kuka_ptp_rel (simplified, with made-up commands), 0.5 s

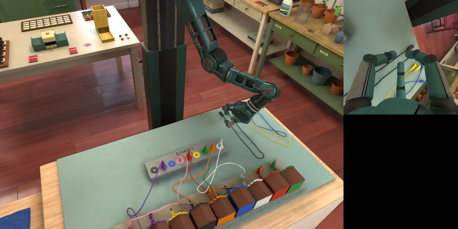R joints -23 30 63 -31 -113 -124, 401 109 918, -61 -8 -79, -51 80 31, 24, tips 0 -20 153, 18 10 153, -18 10 152. Torso joints 789. Base. Camera 1028 -444 1708, -66 28 -70, 39 92 0

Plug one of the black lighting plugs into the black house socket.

PTP_REL {A1 -0.92, A2 0.69, A3 -7.75, A4 3.70, A5 -0.90, A6 7.34}
GRIP(24.2)
